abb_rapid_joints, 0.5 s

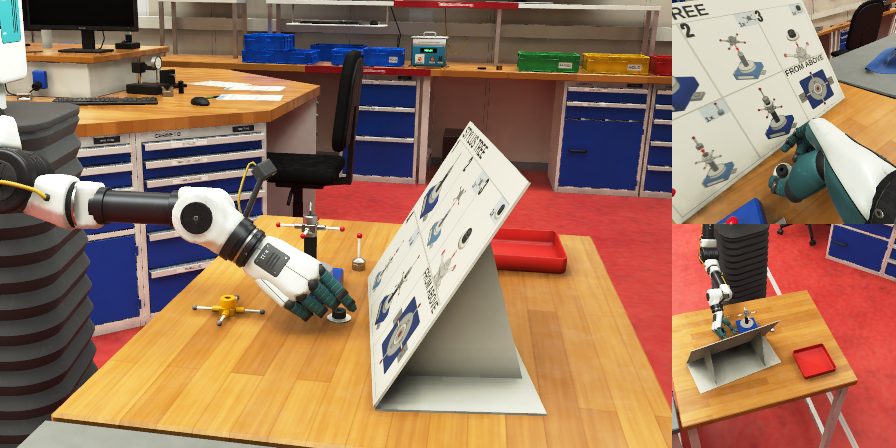R joints 22 15 67 4 -32 73, 642 -372 34, 62 41 -67, 55 -83 0, 25, tips 15 19 124, 15 75 126, 6 44 74, -10 41 66, -21 39 60. Torso joints 408. Base. Camera 619 -1398 437, 2 96 -28, 100 -1 2
MoveAbsJ [22.5,15.2,66.9,4.5,-32.2,73.0], vmax, fine, tool0;
g_MoveTo 25.0;
Set_thumb [15.1,19.2,124.4];
Set_index [14.8,74.6,125.5];
Set_middle [6.4,43.9,74.1];
Set_ring [-10.0,40.6,66.1];
Set_little [-21.5,39.3,59.5];
Set_torso [408.1];
Set_base [0.0,0.0,0.0];

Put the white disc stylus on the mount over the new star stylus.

MoveAbsJ [22.8,14.6,63.4,3.9,-29.0,72.9], vmax, fine, tool0;
g_MoveTo 22.0;
Set_thumb [15.2,20.5,124.4];
Set_index [14.8,73.4,125.5];
Set_middle [6.4,42.9,74.1];
Set_ring [-10.1,40.3,65.8];
Set_little [-20.5,39.3,59.5];
Set_base [0.0,0.2,0.0];
